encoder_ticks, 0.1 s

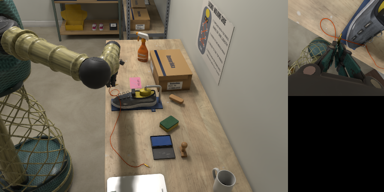R joints 104 78 56 129 -95 -74 -111, 501 -382 121, -9 3 -100, -32 -95 0, 6. Torso joints 781. Base. Camera -181 -1414 1032, 53 57 -63, 75 -66 4
3229,2933,2689,3511,965,1201,782,6,781,0,0,2048

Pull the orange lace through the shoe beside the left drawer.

3248,2959,2668,3502,986,1138,543,0,781,0,0,2048
